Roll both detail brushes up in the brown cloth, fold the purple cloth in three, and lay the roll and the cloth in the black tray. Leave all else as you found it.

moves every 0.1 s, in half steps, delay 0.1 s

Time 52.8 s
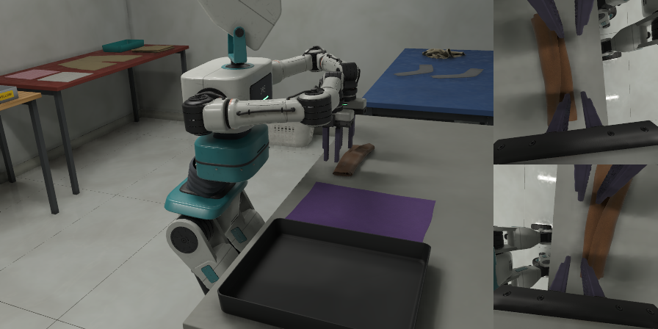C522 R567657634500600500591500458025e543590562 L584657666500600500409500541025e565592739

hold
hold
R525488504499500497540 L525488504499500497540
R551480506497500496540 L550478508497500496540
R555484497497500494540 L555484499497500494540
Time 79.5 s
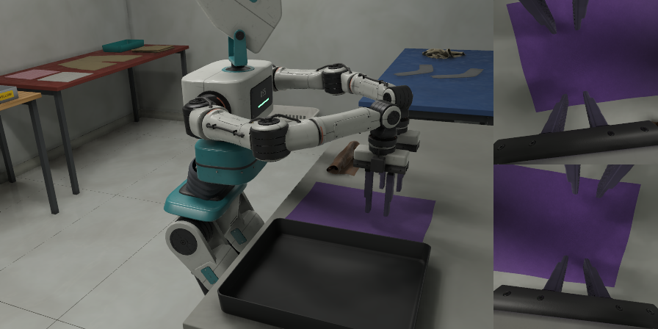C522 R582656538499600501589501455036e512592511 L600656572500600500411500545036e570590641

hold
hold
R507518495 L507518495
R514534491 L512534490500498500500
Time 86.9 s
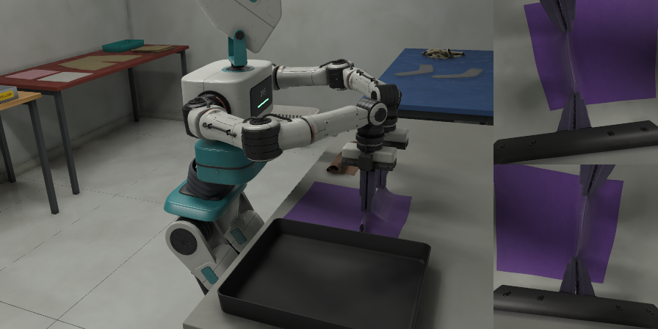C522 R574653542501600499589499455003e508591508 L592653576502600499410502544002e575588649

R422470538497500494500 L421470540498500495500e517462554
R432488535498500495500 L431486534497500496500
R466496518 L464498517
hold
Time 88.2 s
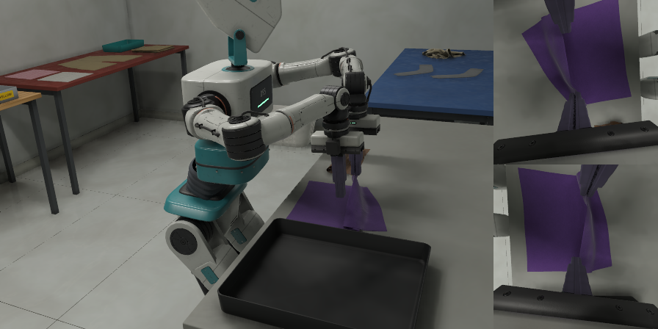C522 R560649549511599494589488456000e498588503 L577647583505600497410506544002e579580660

R515528506482500466500
R516534504483500467500
R515540501485498468500
R522532493489498474500
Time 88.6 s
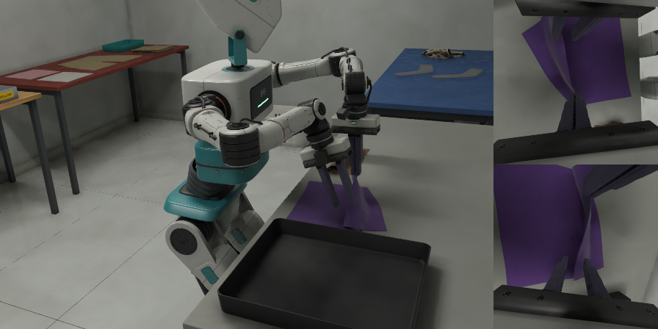C522 R563656550536592482582460459036e495591502 L577647583505600497410506544002e579580660

R535520484492500485478
R530512486497500494500
R509508496499500497471
R492506503500500500500
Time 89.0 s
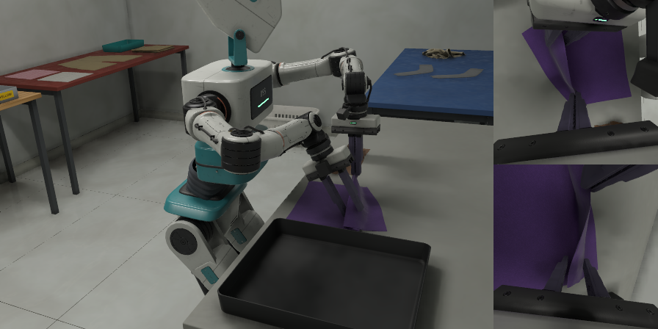C522 R569660548545586478578450462035e496595501 L577647583505600497410506544002e579580660

R488506505
R494504503
hold
hold
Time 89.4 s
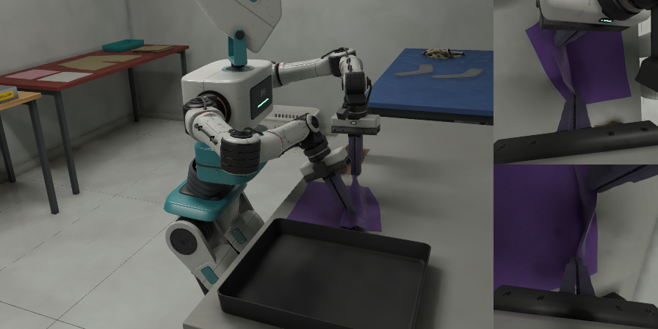C522 R567661549545587478578450462004e495596501 L577647583505600497410506544002e579580660

R500500500500500500495
hold
hold
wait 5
R487482504504500509500 L485500508
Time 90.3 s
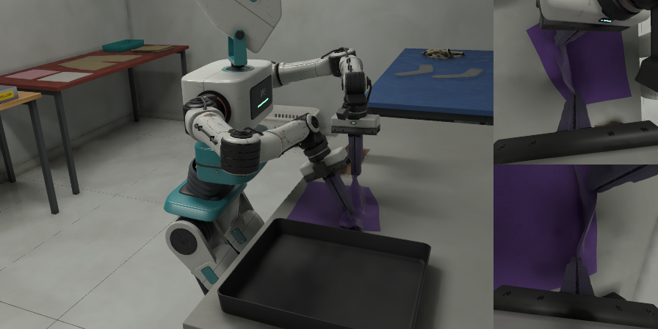C522 R567661549545587478578450462002e495596501 L577647583505600497410506544002e579580660

R471462508509500518500 L468500515499500497500
R461452511512500524500 L456502520498502495500
R452454515514500525500e489466499 L451504522498502495500
R442464522512500524500 L450506524497500494500
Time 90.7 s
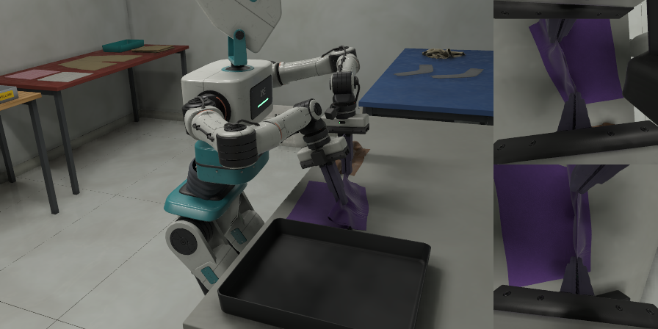C522 R560653551533593484584464459002e494592501 L569648587508600496411509545002e580580662

R434478524510500523500 L451506524497500494500
R434492527509500522500 L455506522497500494500
R443500523509500518500 L464506517498500495500
R466502514 L478504511e497490501
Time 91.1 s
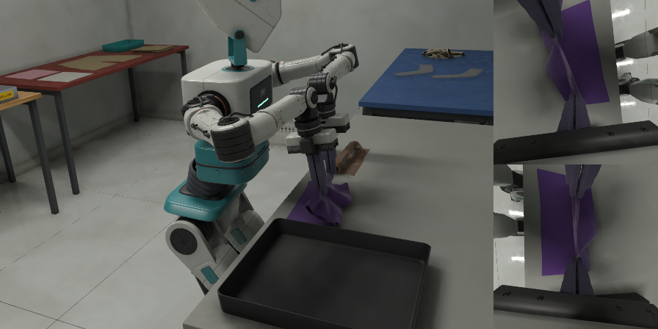C522 R547649556517598491588481457002e492588501 L559649591513599493411515544002e580578665

hold
hold
L502502501
hold
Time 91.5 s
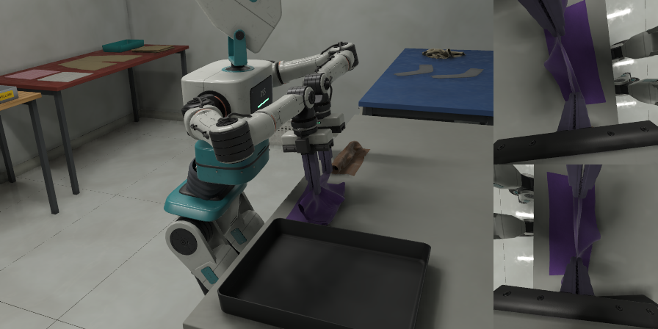C522 R544649557515599493589484456002e491588500 L557649592513599493412515544002e580577665

hold
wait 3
R481512506503500506500 L482512509503500504500
R461526514505500512500 L464526517504500509500
R455536517505500512500 L456538520506500510500
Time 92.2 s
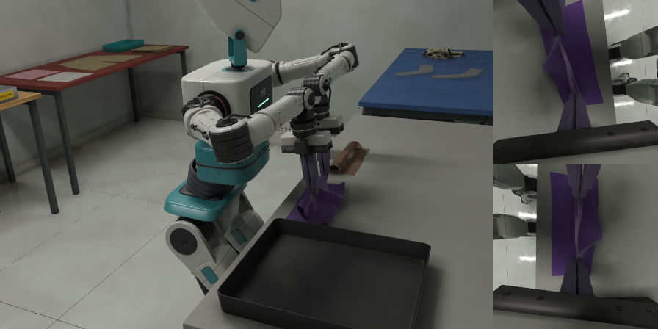C522 R541651558512599494589487456002e491589500 L555651593511599494411513544002e580577665

R454542519504500509500 L458542521505500507500
R460540516e494508499 L466540518504500505500
R471532512501500503514e496506498 L475534514501500503514
R486518506 L485520508
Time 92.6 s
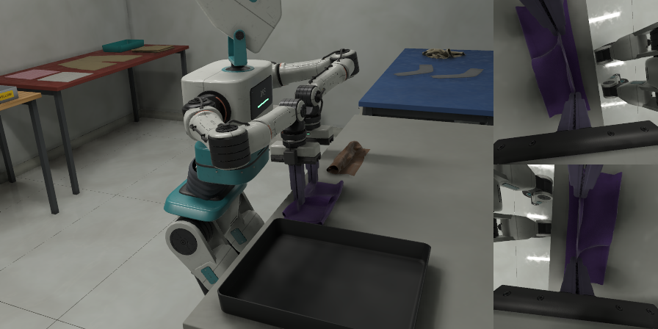C522 R532659562507600496590492456002e490592500 L546659597506600497411507545002e580582663

L495508504
hold
hold
hold
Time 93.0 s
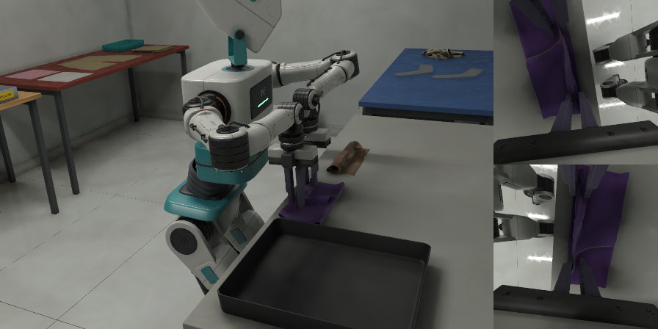C522 R531661562506600497590493456016e490593499 L545661598506600497411507545016e581583663

R499500502500500500504 L498498499500500500504
R491502504 L491500504
R482502509500500500504 L484502510500500500504
R485498508 L485498508
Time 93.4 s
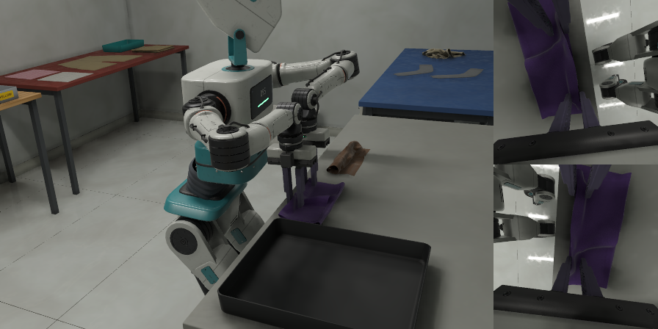C522 R530661563506600497590493456024e490593499 L544661599506600497411507544024e581583663

R490494506 L488494505
hold
R497498501
L500500500
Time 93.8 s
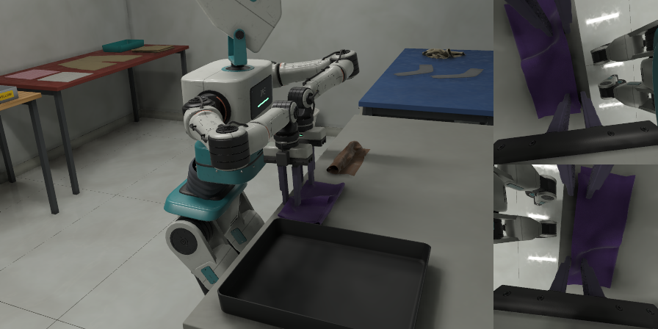C522 R528660564506600497590493456024e490592499 L542660599506600497411507544024e580582663

hold
R502496501500500500532 L503494504500500500506
R512472511501500503500 L517470515502500501500
R524452528503500504500 L531448532503500504500
R537460551503500504500 L545458557502498505500
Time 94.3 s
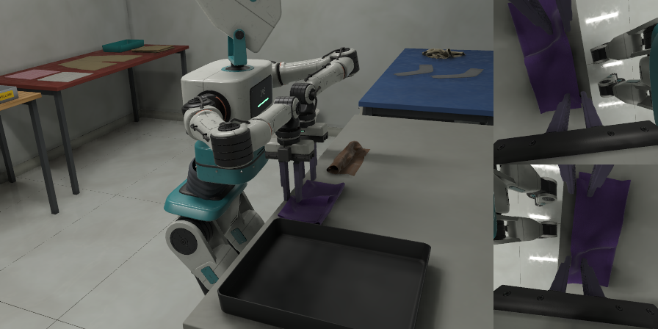C522 R530656566505600497590494456026e491591500 L544656602505600497411506545030e581581665

R546478569 L557478577e514492599
R547488578 L562490584e509500608
R547490578502498501500 L560492585502500501500e502504609
R547492578 L560490585
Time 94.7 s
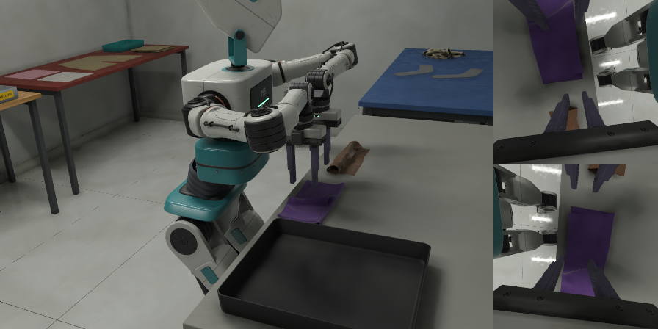C522 R539651581503600498590496456056e510587510 L556651618503600498410504544030e584580686

R547494578e572484571 L560490585502498501500
R547492578502500501500 L560492585
R547492578502498501500 L560492585504500502500
R550492578 L561490583
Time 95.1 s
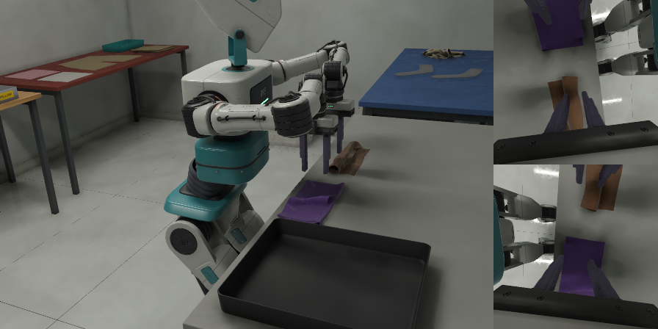C522 R550649598502600498590498457056e526584525 L570649637502600498410503543030e581582710

R550492578 L561490583502498501500
R547492578502500501500 L560492585e458510577
R547492578502498501500 L560492585502498501500e458510568
R548492577 L562490584e461508554
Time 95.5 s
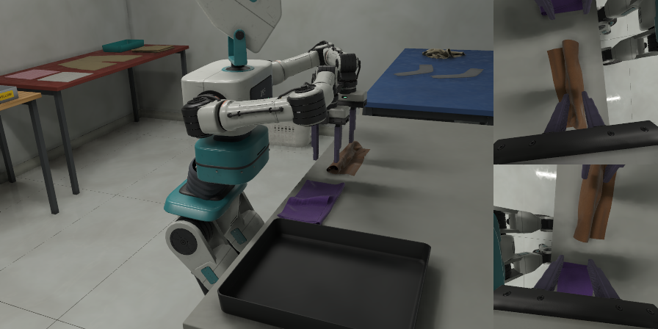C522 R560648616500600499590499457056e537583543 L583647656501600499409501542030e572585729

R548492577 L562492584
R546494576503500499500 L563494582
R546500573 L563496579502500501500
R536518557502498501500 L556500570
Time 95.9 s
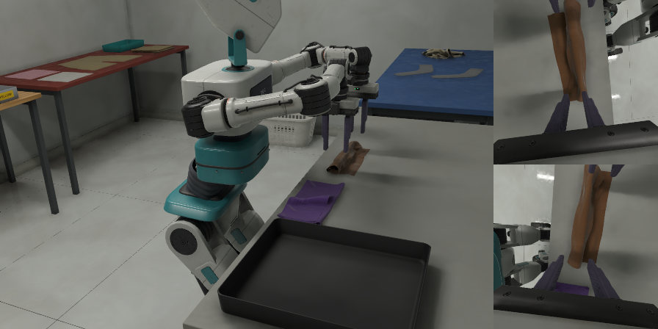C522 R571646633500600499591500458056e542582561 L597645674500600499409500542030e564588740

R523532534 L549504554
R512522515 L529504531
hold
R500500500
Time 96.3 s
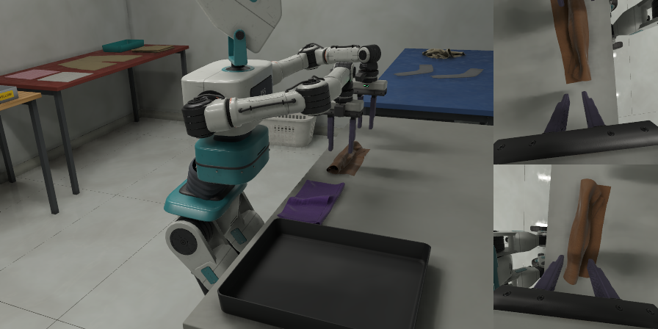C522 R575651640499600499591500459056e544585572 L605646684499600500409499542030e560590744

hold
hold
hold
R497528501
R495556502
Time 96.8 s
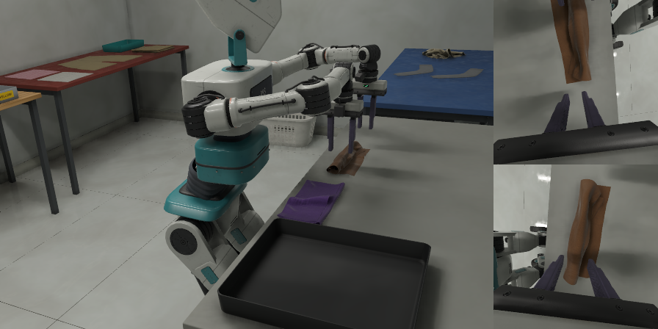C522 R575651640500600500591500459056e544585571 L605646684500600500409500542030e560590744

R496558503
R499544502
R498524499
hold
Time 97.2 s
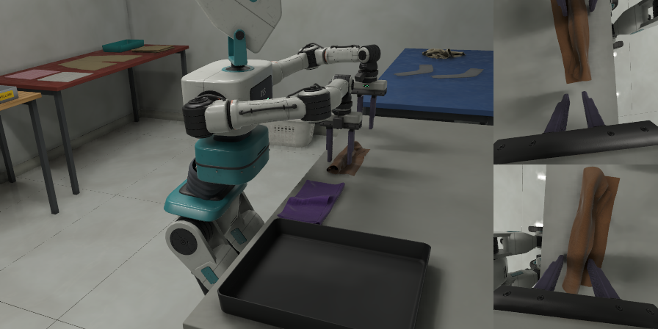C522 R574662640500600500591500459056e544591571 L605646684500600500409500542030e561590744

R500500500
R500500500500500500484
hold
R500502500
hold
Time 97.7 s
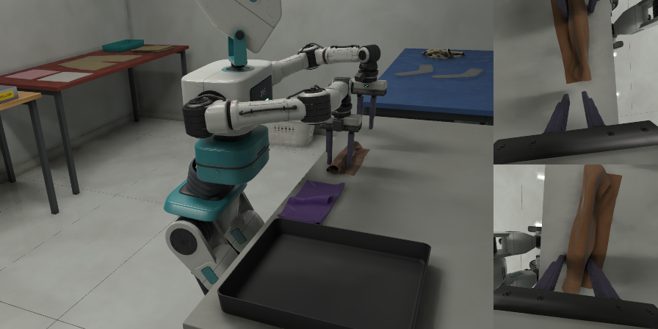C522 R574663640500600500591500459048e544591571 L605646684500600500409500542030e561590744

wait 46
R500500500500500500490
R501500498500500500490
R503500499500500500490
hold
R500500500500500500471
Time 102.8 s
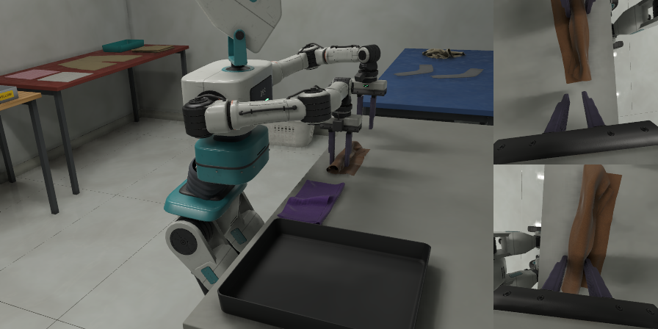C522 R575663640500600500591500459039e544592571 L605646684500600500409500542030e561590744

hold
R500502500
hold
R500502500500500500490
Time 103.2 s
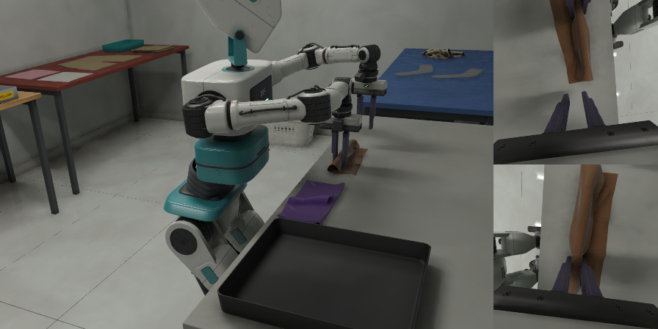C522 R575663640500600500591500459019e544591571 L605646684500600500409500542030e561590744

hold
R500496500
R500466500
R499434493
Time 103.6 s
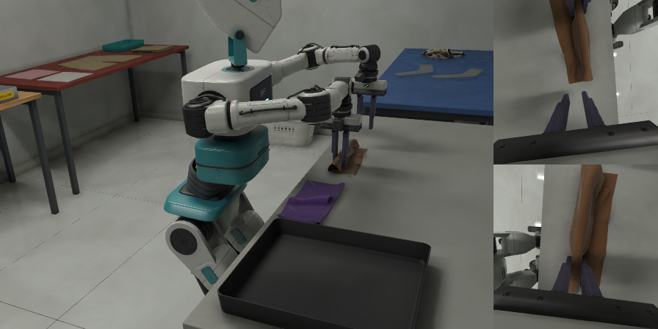C522 R574662640500600500591500459019e544591571 L605646684500600500409500542030e561590744

R498414474 L500498500
R495412453
R494434425
R490458405
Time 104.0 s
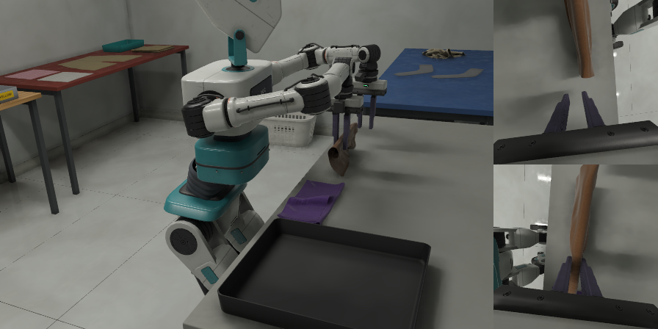C522 R574644632500600500591500459019e543583566 L605646684500600500409500542030e561590744

R489474395
R488482393
R489486391
R489486391
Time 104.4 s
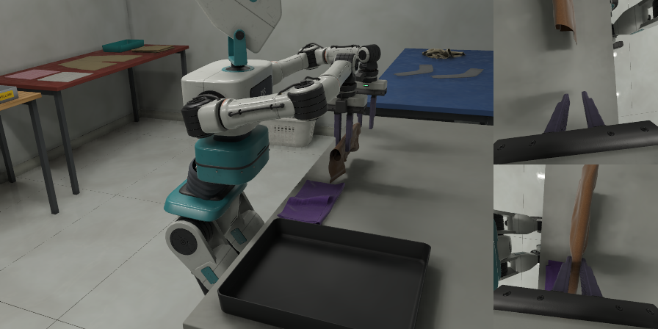C522 R571639609500600500591500459019e537580545 L605646684500600500409500542030e561590744

R488484393
R488484393
R489484391498498499500
R489486391
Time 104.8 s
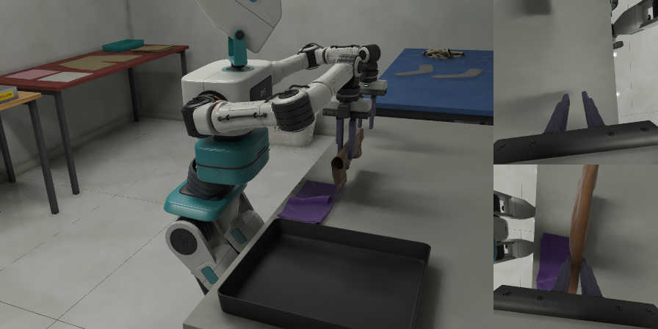C522 R569635585500600501591500459019e527581527 L605646684500600500409500542030e561590744

R489486391
R488484393e439498448
R486486392
R483488392
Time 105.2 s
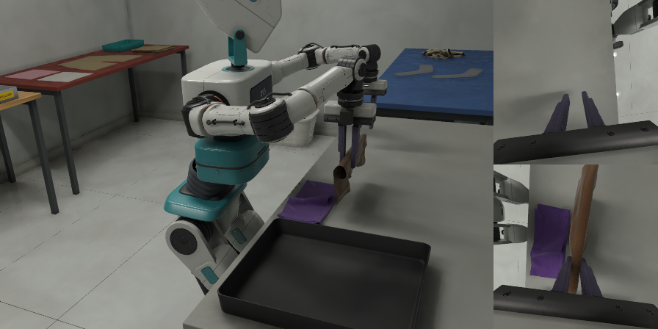C522 R566632561500600500592500460019e513582513 L605646684500600500409500542030e561590744

R479494392
R476496393
R472498393
R469500394
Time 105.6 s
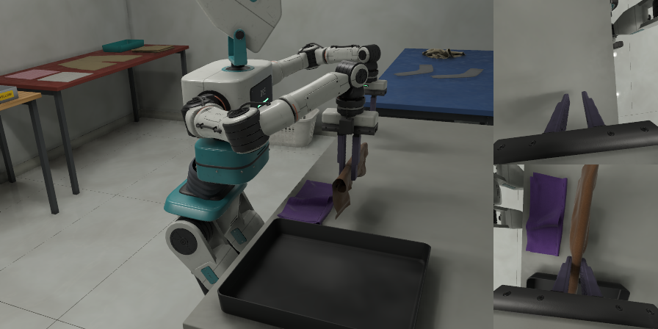C522 R561631537500600501591500460019e499584504 L605646684500600500409500542030e561590744

R468502396
R466502395
R468502396e450500488
R469502394
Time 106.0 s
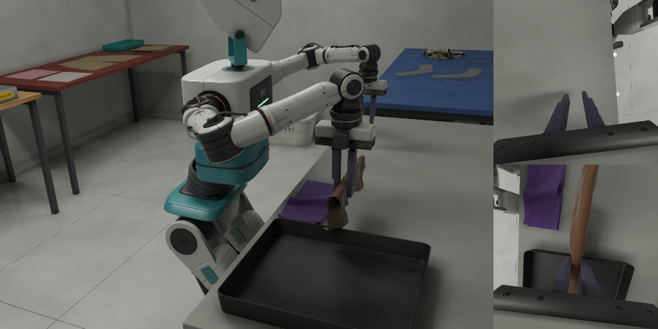C522 R554631514500600501592500460019e486587499 L605646684500600500409500542030e561590744

R469500394497500501500
R466502395
R466502395
R468502396
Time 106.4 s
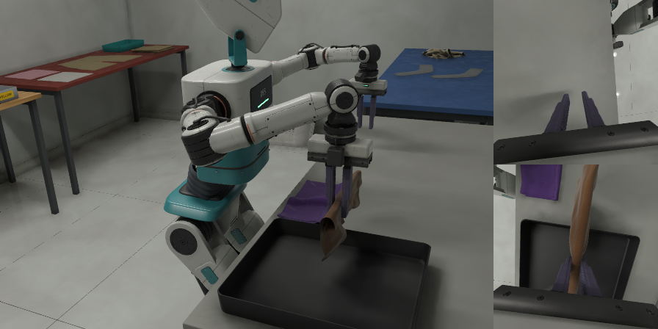C522 R547632490500600500592500460019e477588497 L605646684500600500409500542030e561590744

R468502396
R469500399
R473500408
R479500424
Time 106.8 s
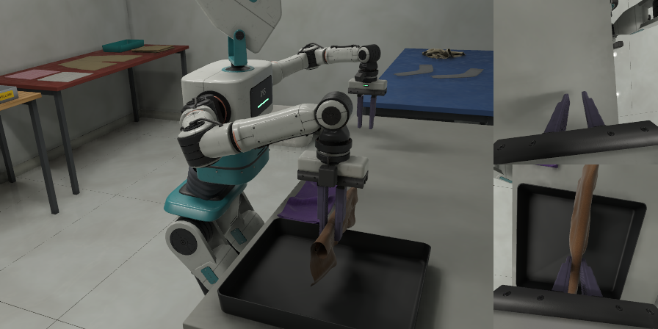C522 R540632467500600501591500460019e475588497 L605646684500600500409500542030e561590744

R489500456
hold
hold
hold
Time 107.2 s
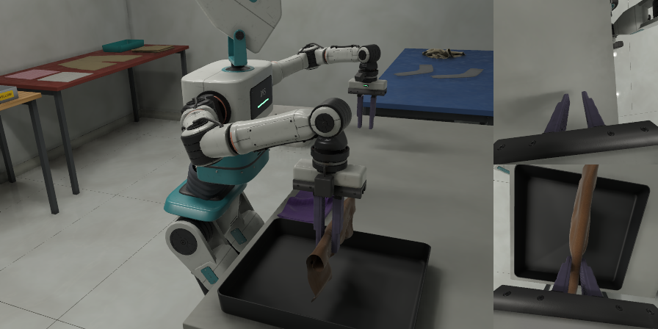C522 R538632459500600500592500460019e477588497 L605646684500600500409500542030e561590744

R500500500
hold
hold
hold
